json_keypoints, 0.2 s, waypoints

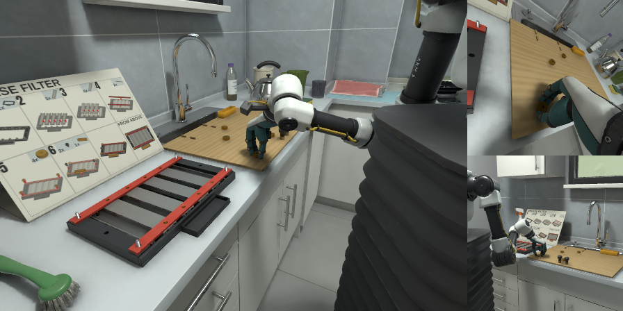R 341 -373 29, 0 0 -100, 46 -89 0, 19, tips 15 29 125, 24 63 126, 6 63 126, -10 40 66, -22 39 59. Base. Camera 396 349 359, 2 -90 -43, -100 -1 -2
{"arm": {"points": [340.9, -372.5, 148.6, 332.3, -355.3, 28.6, 350.0, -389.7, 28.7], "thumb": [14.9, 28.9, 125.1], "index": [24.1, 62.6, 126.1], "middle": [6.4, 62.6, 126.2], "ring": [-10.0, 40.4, 65.9], "little": [-21.6, 39.1, 59.4]}, "base": [0.0, 0.0, 0.000]}

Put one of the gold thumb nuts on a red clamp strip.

{"arm": {"points": [340.9, -372.4, 148.6, 335.6, -361.7, 28.6, 346.6, -383.2, 28.6], "thumb": [15.9, 38.4, 122.0], "index": [23.0, 61.0, 124.6], "middle": [6.4, 60.5, 123.5], "ring": [-10.0, 40.4, 63.9], "little": [-21.0, 39.1, 57.9]}, "base": [-0.1, 0.0, 0.000]}
